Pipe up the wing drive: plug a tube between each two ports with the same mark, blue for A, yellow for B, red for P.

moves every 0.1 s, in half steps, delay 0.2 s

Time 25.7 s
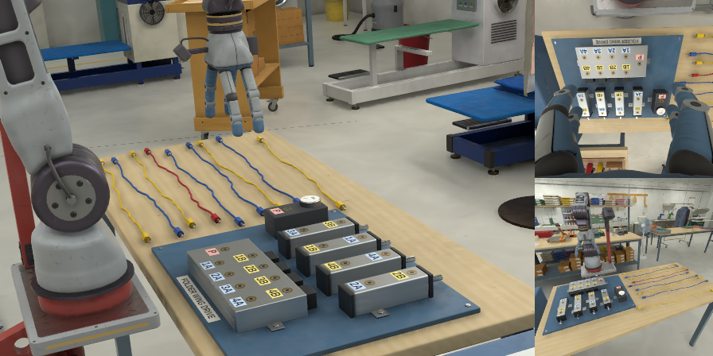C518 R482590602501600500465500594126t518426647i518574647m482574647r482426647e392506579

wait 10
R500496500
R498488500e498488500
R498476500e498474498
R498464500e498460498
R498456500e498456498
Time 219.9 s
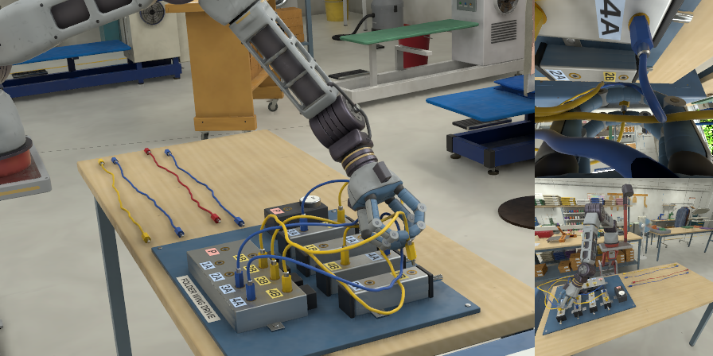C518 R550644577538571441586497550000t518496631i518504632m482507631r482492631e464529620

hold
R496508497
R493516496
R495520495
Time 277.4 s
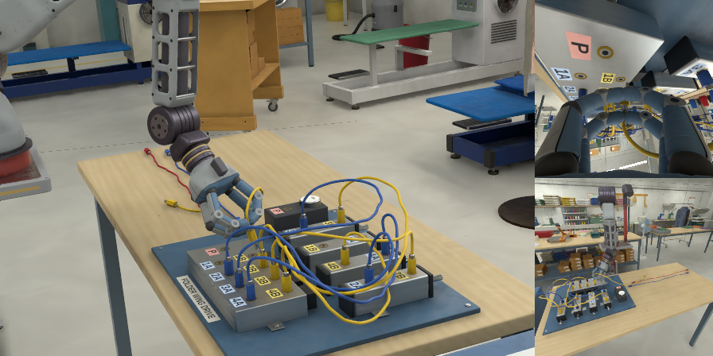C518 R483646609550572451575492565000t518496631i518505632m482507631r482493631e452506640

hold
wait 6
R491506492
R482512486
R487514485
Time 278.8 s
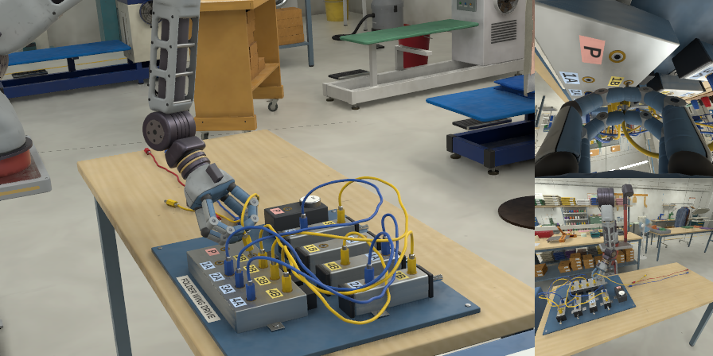C518 R481648606550572451575492565000t518496631i518505632m482507631r482493631e455509638

Rm500465465
hold
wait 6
R508504502492500521500
R516504503483500541500
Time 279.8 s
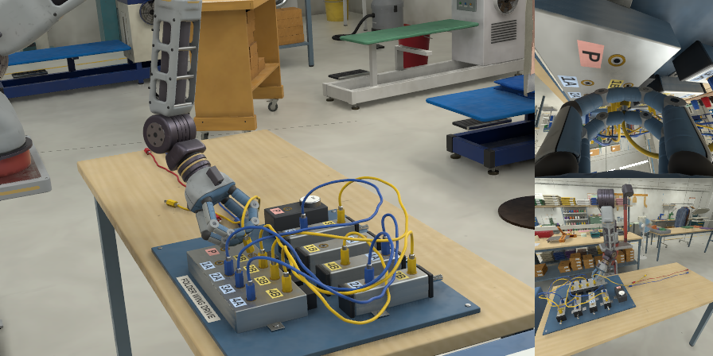C518 R481649606550571451575492565000t518496631i518505632m482507631r482492631e455510638

R518508510485500542500
R509520508493500523500
R504528503
R498530500
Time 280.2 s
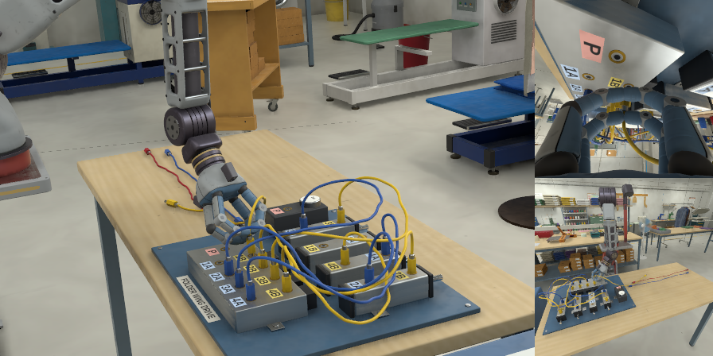C518 R483650607535576445575512565000t518496631i518505632m482507631r482492631e453508641

R500526498r500536465
R501526494m500465467r500536466
R501516494501500504500
R498502498m500466469r500536468
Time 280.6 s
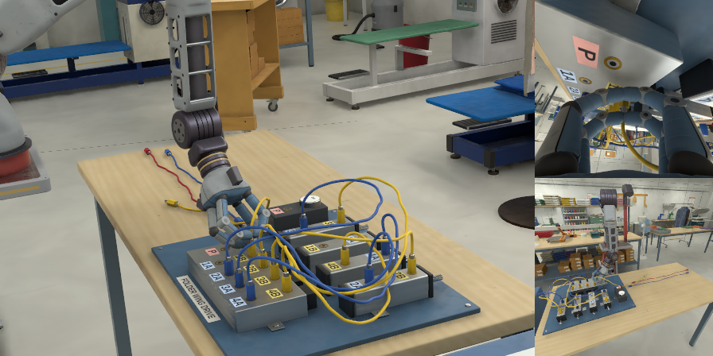C518 R483652607534576444575514565000t518496631i518505632m482507629r482491630e455510642

R496494499
R498494500m500466467r500536466
R500494498m500465466r500536465
Rm500465465
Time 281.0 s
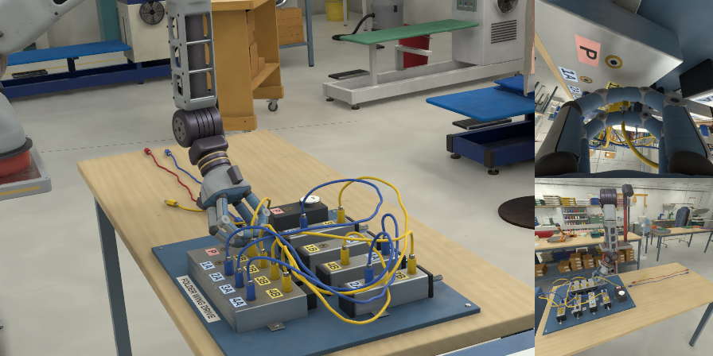C518 R483651607533576444574515565000t518496631i518505632m482507631r482492631e454509641

Rr500535464
Rm500465464
hold
hold
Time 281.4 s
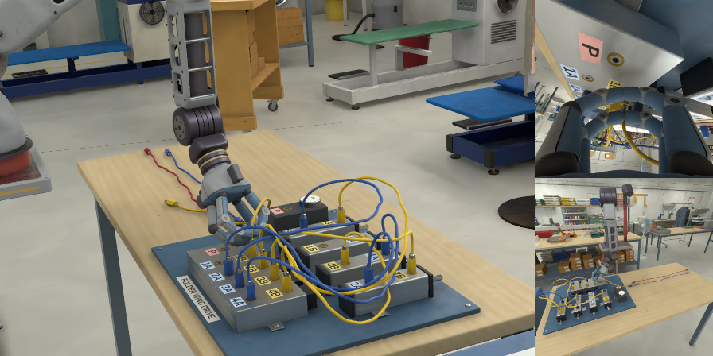C518 R483651607533576445574515565000t518496631i518505632m482507631r482493632e454508641

hold
hold
hold
hold
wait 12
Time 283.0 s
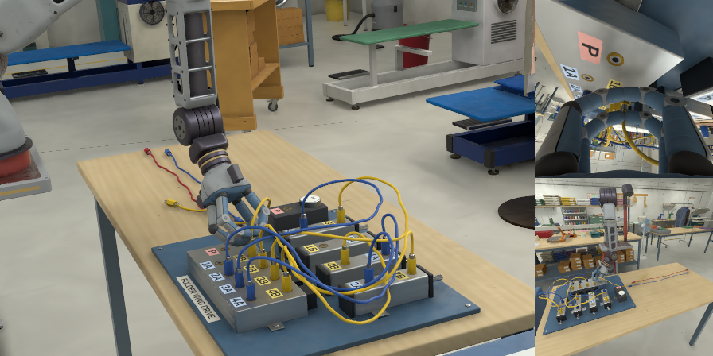C518 R483651607533577445574515565000t518496631i518505632m482507631r482493632e454508641

hold
hold
hold
hold
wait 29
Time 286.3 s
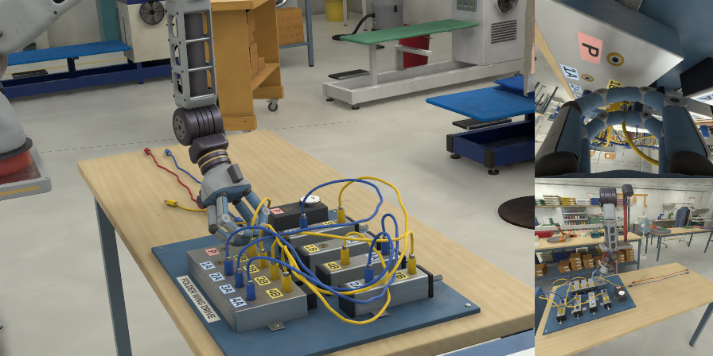C518 R483651607533577445574515565000t518496631i518505632m482507631r482493632e454508641

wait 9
R500500500t500522479i500466466m500467468r500533467
Rt500508491i500482483m500482484r500518483
R500502500t500490499i500507496m500505496r500495496
R498500502t500481500i500519499m500516499r500484499
R486488509i500519501m500519500r500481500
R471470521m500515502
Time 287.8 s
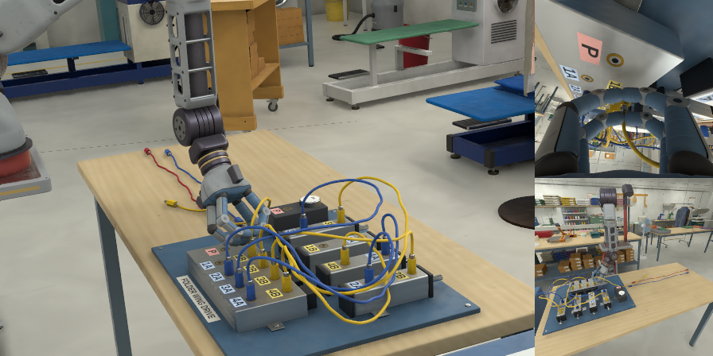C518 R483651607533577445574515565000t518491629i518506628m482509629r482491629e454508641

R455456532m500505501r500495501
R443444539
R431434547497504505500i500501500
R424430550493506513500m500499500r500501500
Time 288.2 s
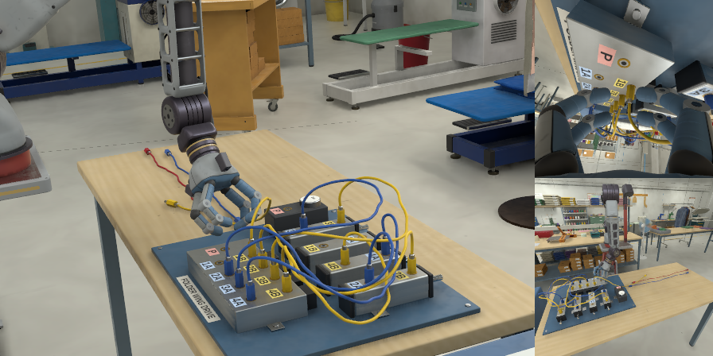C518 R476644612533576445574515565031t518476631i518523630m482525630r482475630e450503645

R417428554488508518500
R415426556488508520500
R420436563491510525500
R429452569498512530500
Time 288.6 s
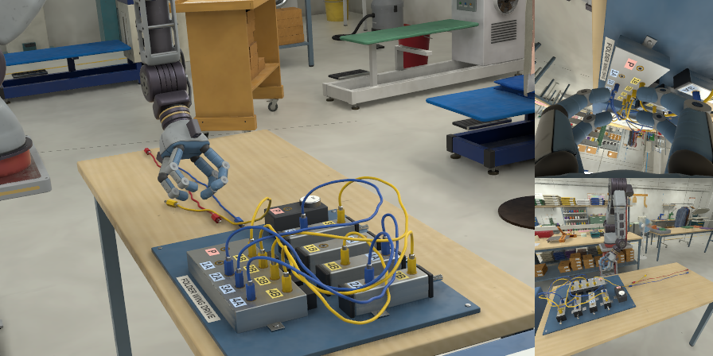C518 R458628624523575439575527561031t518476631i518524631m482524631r482476631e431486658

R447478579509512537500
R462498586521514539500
R478516596530514541500
R487526602538514543500
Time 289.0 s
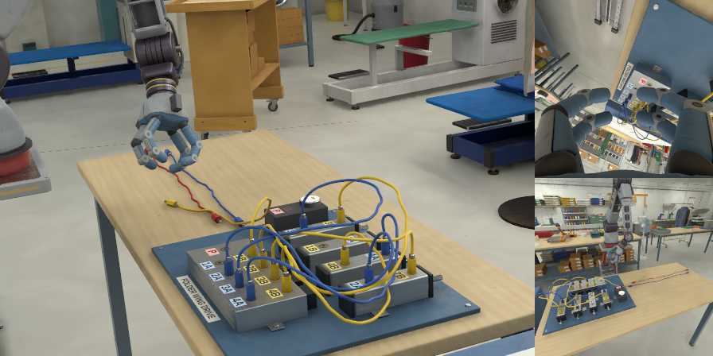C518 R446622640500581441572541557031t518476631i518524631m482524631r482476631e421480662

R492526609544514542500
R493522613549514539500
R494516617554514536500
R496514620559514532500
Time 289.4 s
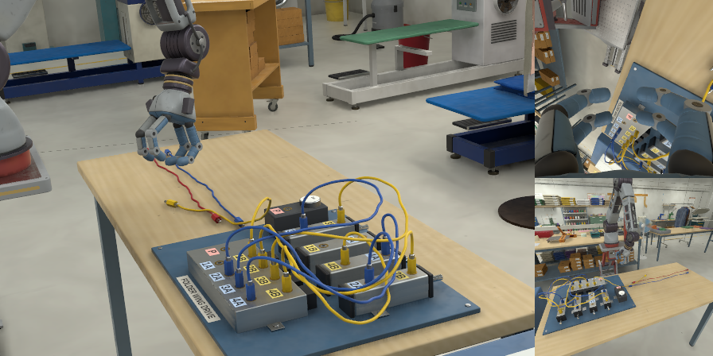C518 R442626659475590463566544561031t518476631i518524631m482524631r482476631e424483663

R496516620561514529500
R495522613558514524500
R498538600554512517500
R499554586546512514500
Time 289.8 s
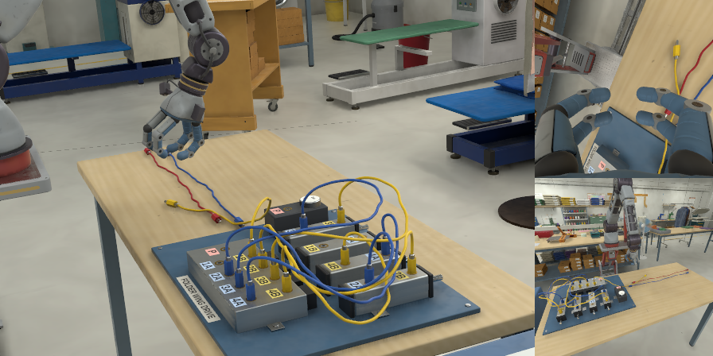C518 R440629684454589502564531570031t518476631i518524631m482524631r482476631e430488663

R500566567539510508500
R500570557534510505500
R499570547530508504500
R499570543526508503500
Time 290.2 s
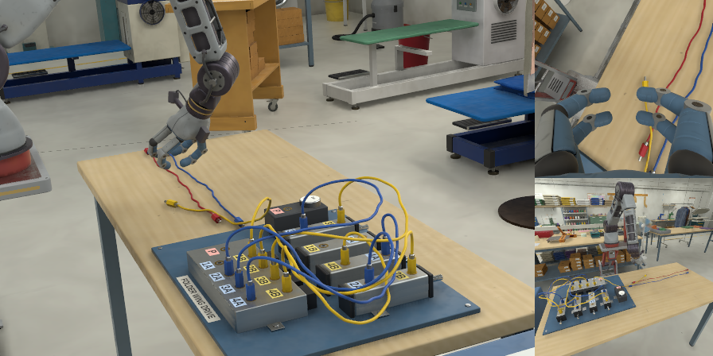C518 R439639701448580530566516573031t518476631i518524631m482524631r482476631e439499667

R501564537524508503500
R499558533520506502500
R499546524516504501500
R498532518510504500500
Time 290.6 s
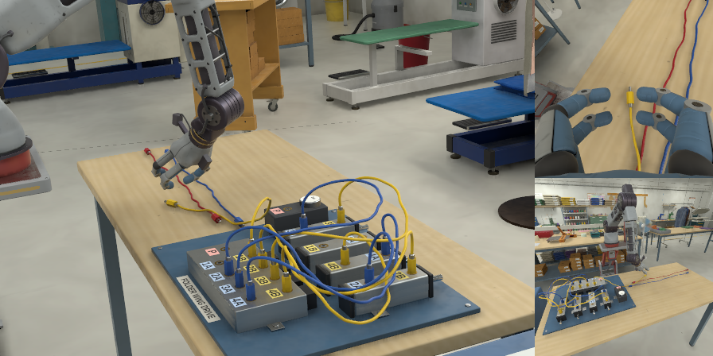C518 R439653710448572546570505572031t518476631i518524631m482524631r482476631e448514670

R500516508506502499500
R499508504
hold
R500500500
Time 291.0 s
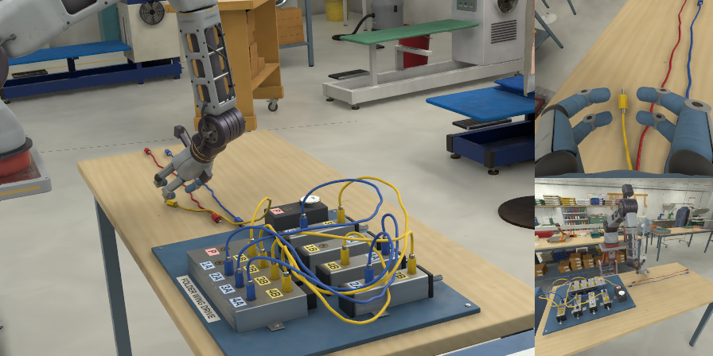C518 R439658714448568551571500571031t518476631i518524631m482524631r482476631e451523672

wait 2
R498510500t500501500i500498500m500498500r500502500
R496520497500498502500t500505500i500495500m500495500r500505500
R498524498r500505500
R500524500i500495500m500495500r500505500
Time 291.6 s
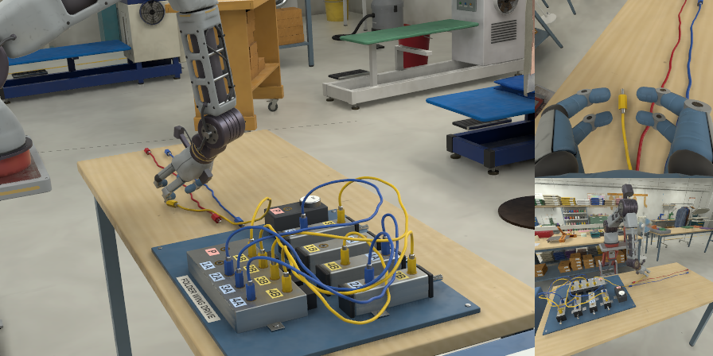C518 R439659714449569551571500571031t518476631i518524631m482524631r482476631e452523672

R500522500t500502500i500495500m500495500r500505500
R500520500t500502500i500495500m500495500r500505500
R500516500t500503500i500495500m500495500r500505500
R500510500t500504500i500495500m500495500r500505500
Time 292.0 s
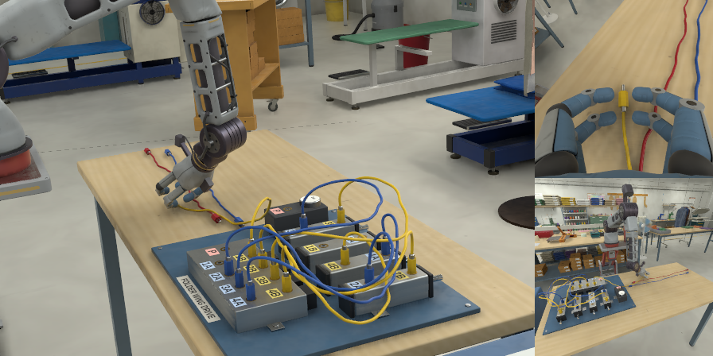C518 R438664713447568551570501571019t518482631i518517631m482517631r482483631e454529673

R500504500t500504500i500495500m500495500r500505500
Rt500504500i500495500m500495500r500505500
Rt500504500i500495500m500495500r500505500
Rt500504500i500495500m500495500r500505500
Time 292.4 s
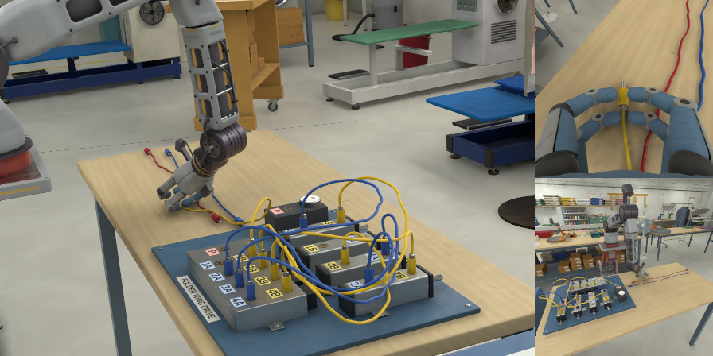C518 R438666713447568551570501571010t518486631i518512631m482512631r482488631e454530673

Rt500504500i500495500m500495500r500506500
Rt500505499i500495500m500494499r500506499
Rt500505500i500495500m500498499r500502499
Rt500505499i500495499
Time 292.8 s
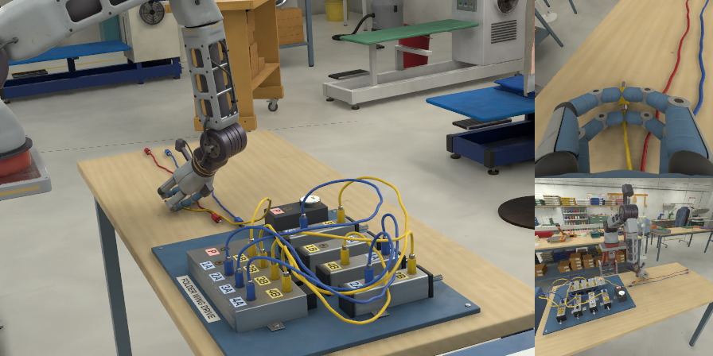C518 R438666713447568551570501571000t518490631i518506631m482508632r482492632e454530673

Rt500506499i500495499
Rt500506499
R500500500t500506498
R500490500t500505495i500491494m500494496r500507496
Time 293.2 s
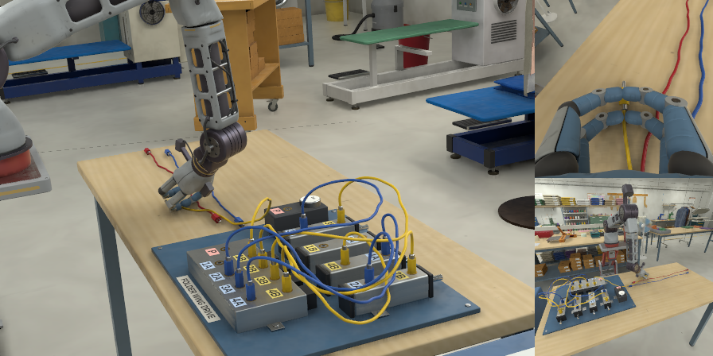C518 R438666713448568551570501571000t518494633i518505633m482508632r482492632e454530673

R500476500t500513489i500479484m500482487r500519487
R500452498t500521482i500469471m500471476r500529475
R504430493t500525475i500464460m500465465r500535464
R516412471496502497500t500525476i500464461
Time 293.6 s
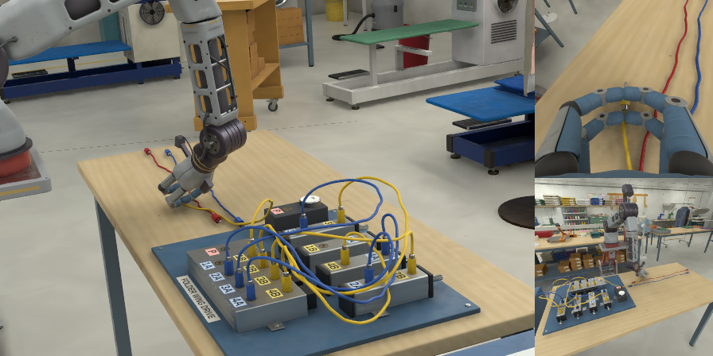C518 R438661713447568551570501571000t518495631i518505632m482508631r482493631e452526672

R529406447495502495500t500524477i500464462r500535465
R542408425493504494500m500465466
R548414414491504494500
R551416408491504492500
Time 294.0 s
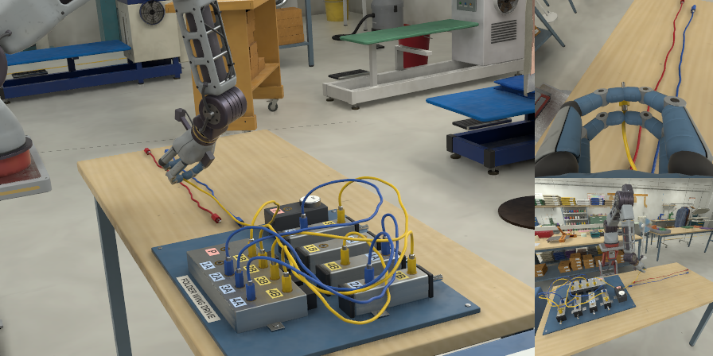C518 R442645706450571550571500570000t518496631i518504632m482507630r482492631e449512666

R551416408491502492500
R552416407489502494500
R552418407489504494500
R552418407489504492500
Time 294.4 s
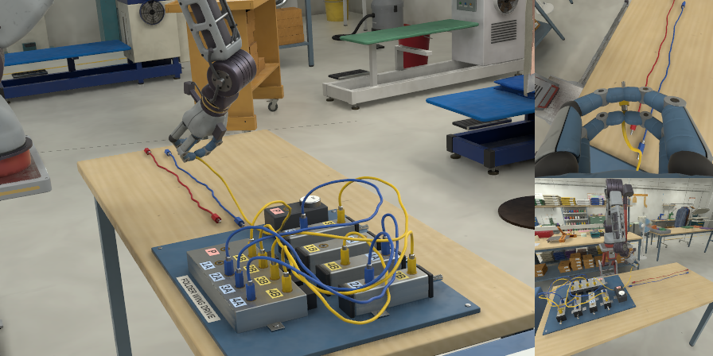C518 R453628687456576547573501568000t518496631i518504632m482507631r482492631e443496650

R554418407491504492500
R554418407491504492500
R552420407489504492500
R552420407489504492500
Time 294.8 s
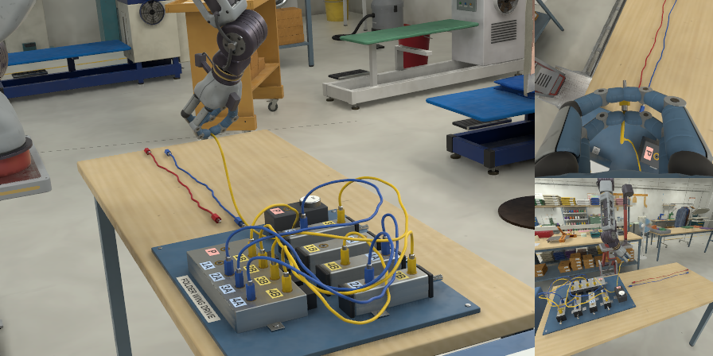C518 R464611667462582543576501565000t518496631i518504632m482507631r482492631e434484636

R554422405489504492500
R557426403491504492500
R557430401491504492500
R557434400489506492500
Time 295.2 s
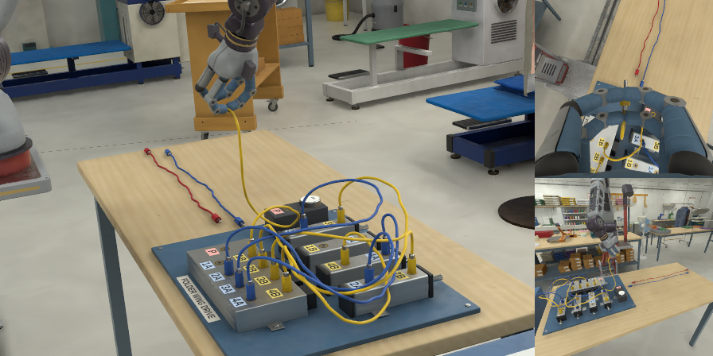C518 R477592645469587538578500563000t518496631i518504632m482507631r482492631e424476625

R558436398490506490500
R558438396490506490500
R561442394490504490500
R561444394490506490500
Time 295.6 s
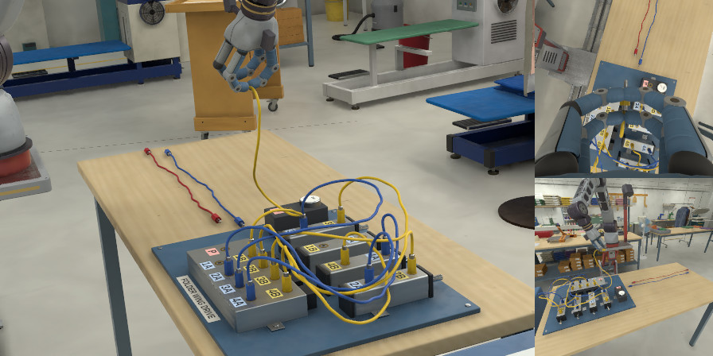C518 R487580626476591534580499560000t518496631i518504632m482507631r482492631e422475619

R561446394490506490500
R561446392490506490500
R562452396490506490500
R559480410485504485500
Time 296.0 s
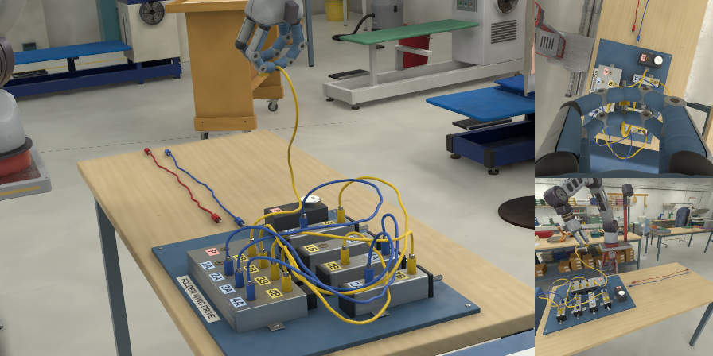C518 R499569604483594529583498556000t518496631i518504632m482507631r482492631e424477611

R555512432478502479500
R543554468470500476500
R532588503468500475500
R519612535466498475500
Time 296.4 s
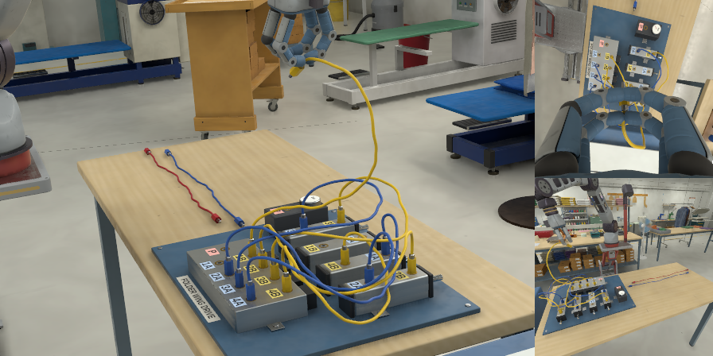C518 R511567586495598517584495555000t518496631i518504632m482507631r482492631e428481605

R510624549466496477500
R505626556466494477500
R503626554466494477500
R502610547470496479500
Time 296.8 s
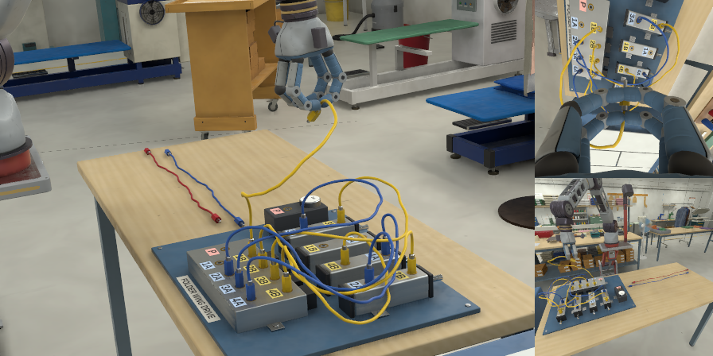C518 R516593593513599491581495558000t518496631i518504632m482507631r482492631e430481614

R501596543473496482500
R499578535477496483500
R496566530480496486500
R498556522482498488500
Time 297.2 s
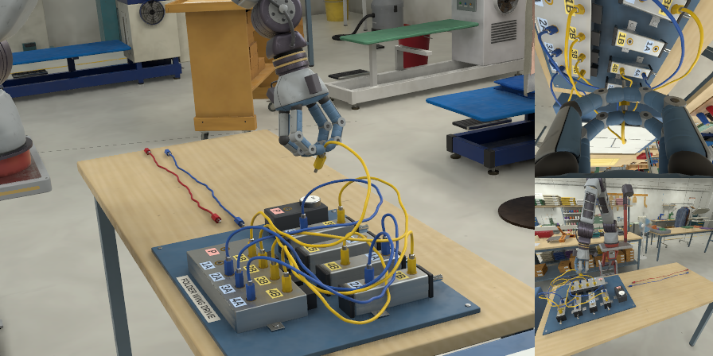C518 R517611600524594475579496561000t518496631i518504632m482507631r482492631e435484621

R496552520482498488500
R494550517480498488500
R494550517480498488500
R496558520477498485500
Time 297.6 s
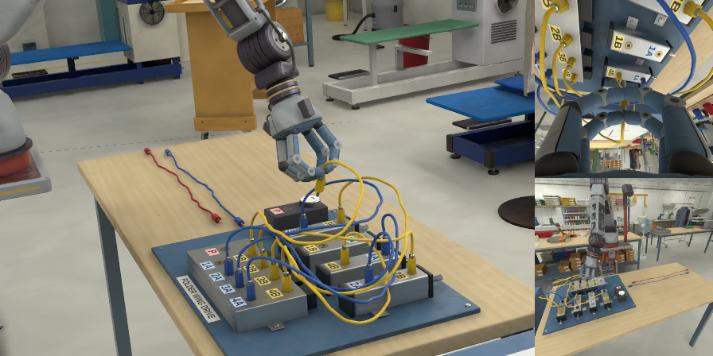C518 R517622604532587464578497563000t518496631i518504632m482507631r482492631e441490627

R494566521473498484500
R493570523473496482500
R493564523475496483500
R494550519479498485500
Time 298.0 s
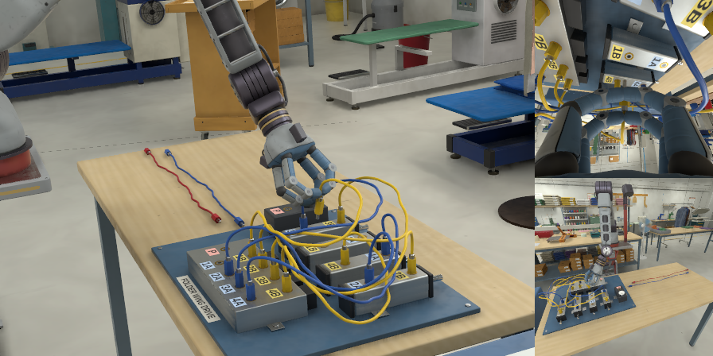C518 R516635608541576450577501564000t518496631i518504632m482507631r482492631e448499635

R497536514484500490500
R497520505
hold
hold
